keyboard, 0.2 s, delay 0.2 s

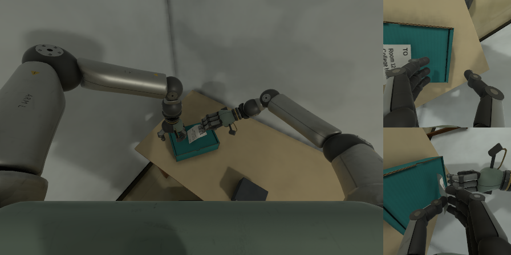R 64 597 388, -88 46 -14, -45 -89 -8, 0, tips 0 -8 145, 23 6 145, 0 7 146, -23 4 146. L -97 635 355, -10 99 -1, -95 -10 -31, 69, tips 0 45 145, 23 -43 146, 0 -42 146, -23 -43 147. Base. Head 0 57. Camera 775, 0 84 54, 100 0 0

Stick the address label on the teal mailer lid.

R> f19 w2 i1 q1 l2 L> s1
